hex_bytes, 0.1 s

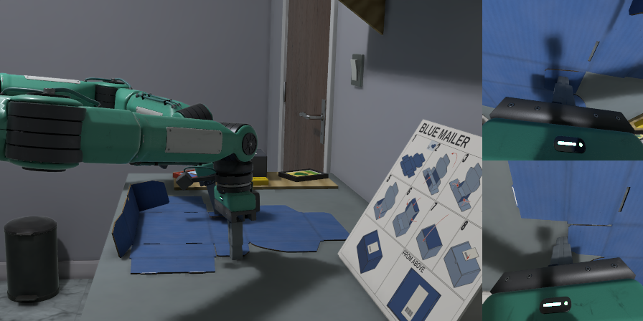R -2 382 1100, 5 100 -1, -31 3 95, 0. L -47 373 1376, 28 96 3, -11 0 99, 0. Base. Camera 1255, 0 19 98, 100 -2 0

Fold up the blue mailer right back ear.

8048007FC7FA77882AFFF7FE7F9802800800800FFC800800800
